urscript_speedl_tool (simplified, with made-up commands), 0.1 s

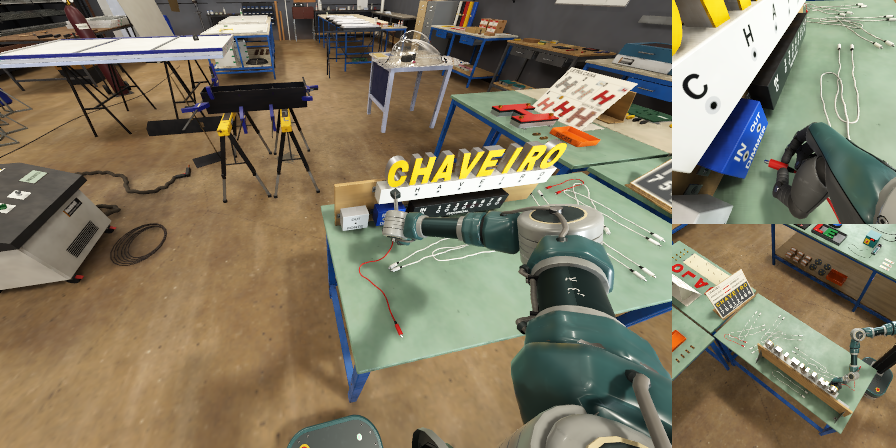R 198 623 561, -34 78 52, 94 29 18, 1, tips 17 34 106, 19 56 108, 7 44 65, -10 42 58, -21 41 53. Base. Head -11 46. Camera 666, 0 72 70, 100 0 0

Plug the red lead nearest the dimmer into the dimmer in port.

speedl(in_tool([0.063, -0.002, 0.026, 0.07, -0.12, 0.01]), a=5)
rq_move(255)
set_thumb([0.000, 0.000, 0.000])
set_index([0.000, 0.000, 0.000])
set_middle([0.000, 0.000, 0.000])
set_ring([0.000, 0.000, 0.000])
set_little([0.000, 0.000, 0.000])
set_base([0.000, 0.000, 0.00])
set_head([0.00, 0.00])
